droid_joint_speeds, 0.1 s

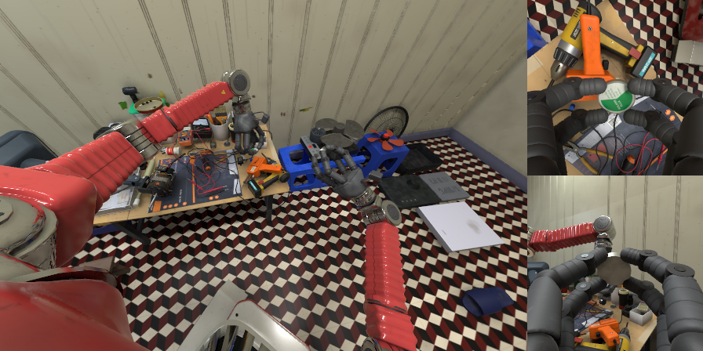R joints 51 -6 -14 73 115 -66 -8, 653 100 600, 14 89 42, 98 -18 5, 12, tips 19 -15 145, 18 14 145, -18 16 146, -18 -18 146. L joints 79 48 -41 81 -98 101 -150, 638 340 499, -12 -32 -94, -98 -11 16, 19, tips 19 19 130, 18 -16 130, -18 -15 130, -18 17 131. Torso joints 55. Camera 250 42 955, 53 35 -78, 55 -84 0

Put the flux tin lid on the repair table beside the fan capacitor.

[0.00, 0.00, 0.00, 0.01, -0.01, 0.01, 0.00, 1.00, 0.000, 0.000, 0.000, 0.000, 0.000, 0.000, 0.000, 0.000, 0.000, 0.000, 0.000, 0.000, -0.20, 0.27, -0.16, 0.25, -0.47, -0.35, -0.34, 0.97, 0.000, 0.000, 0.000, 0.000, 0.000, 0.000, 0.000, 0.000, 0.000, 0.000, 0.000, 0.000, 0.000]
